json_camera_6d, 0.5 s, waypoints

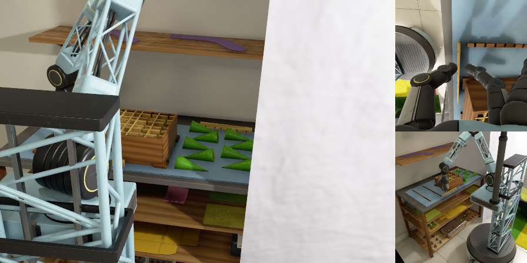R -457 44 1485, -3 86 51, 16 -50 85, 15, tips 0 -20 176, 30 125 157, 0 18 178, -30 125 156. Base. Camera 781, 4 -90 -43
{"arm": {"position": [-0.457, 0.044, 1.485], "rotation": [-0.986, -0.110, 0.125, 0.163, -0.501, 0.850], "gripper": 0.015, "thumb": [0.000, -0.020, 0.176], "index": [0.030, 0.125, 0.157], "middle": [0.000, 0.018, 0.178], "ring": [-0.030, 0.125, 0.156]}, "base": [0.000, 0.000, 0.000]}

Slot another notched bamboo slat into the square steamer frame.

{"arm": {"position": [-0.460, 0.082, 1.502], "rotation": [-0.988, -0.106, 0.117, 0.154, -0.502, 0.851], "gripper": 0.015, "thumb": [0.000, -0.020, 0.175], "index": [0.030, 0.125, 0.157], "middle": [0.000, 0.018, 0.178], "ring": [-0.030, 0.126, 0.156]}, "base": [0.000, 0.000, 0.000]}
